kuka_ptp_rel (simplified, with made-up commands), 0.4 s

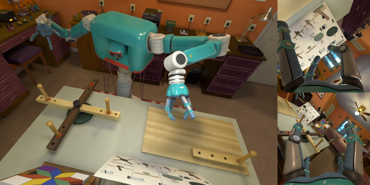R joints -2 54 33 131 116 -55 66, 372 -311 1114, 57 82 -7, 82 -57 -8, 126, tips 0 -73 123, 72 0 123, 0 72 123, -72 0 123. L joints 92 110 -83 123 59 -72 -11, 458 549 1086, 61 47 -63, -61 79 0, 32, tips 0 22 123, 96 0 108, 0 -23 123, -96 0 109. Torso joints 388. Base. Camera 802 525 1510, -63 -29 -72, -49 87 8

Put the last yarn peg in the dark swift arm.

L: PTP_REL {A1 2.86, A2 7.26, A3 -7.86, A4 -8.51, A5 1.13, A6 8.54, A7 -9.44}
L: GRIP(31.8)
